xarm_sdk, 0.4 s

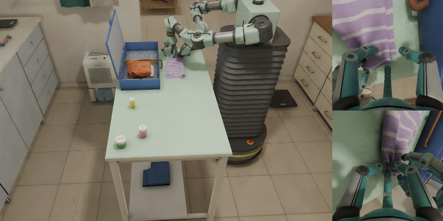R 466 -127 873, 61 14 -78, 78 -30 55, 6, tips 0 -11 146, 11 5 147, -8 4 147. L 541 -128 881, 1 0 -100, 99 17 1, 58, tips 0 37 147, 32 -19 147, -32 -18 147. Base. Camera 650 1597 1855, -3 -75 -66, -100 5 -1
right.set_servo_cartesian([466.5, -127.0, 872.8, 144.7, -16.7, 80.5])
right.set_gripper_position(35)
right.move_thumb(0.0, -11.4, 146.3)
right.move_index(10.7, 5.4, 146.7)
right.move_middle(-8.4, 4.4, 147.1)
left.set_servo_cartesian([540.9, -128.4, 881.5, 179.7, -0.1, 99.8])
left.set_gripper_position(346)
left.move_thumb(0.0, 36.8, 146.7)
left.move_index(32.2, -18.6, 146.6)
left.move_middle(-31.9, -18.2, 146.8)
base.move(0.0, 0.0, 0.0)

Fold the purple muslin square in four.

right.set_gripper_position(0)
right.move_thumb(0.0, -4.4, 143.0)
right.move_index(-0.2, 0.1, 140.5)
right.move_middle(3.1, -2.3, 140.5)
left.set_servo_cartesian([538.8, -129.4, 861.7, 179.7, -0.1, 99.7])
left.move_thumb(0.0, 36.4, 146.7)
left.move_index(31.8, -18.3, 146.6)
left.move_middle(-31.5, -18.1, 146.7)
